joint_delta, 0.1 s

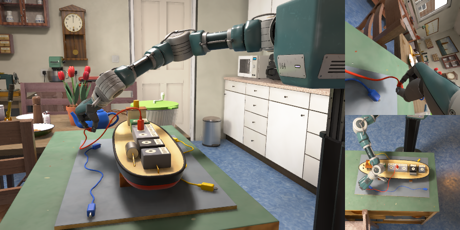R joints 86 35 -112 74 38 -75 74, 680 -301 894, -6 -47 -88, 91 -39 14, 3, tips 18 34 124, 16 58 126, 7 45 63, -10 42 56, -22 42 51. Torso joints 717. Camera 496 734 1136, -11 -98 -19, -99 11 0

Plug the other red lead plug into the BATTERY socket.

R514545532584490461590497t501517494i503483494m500500500r500500500l501500500
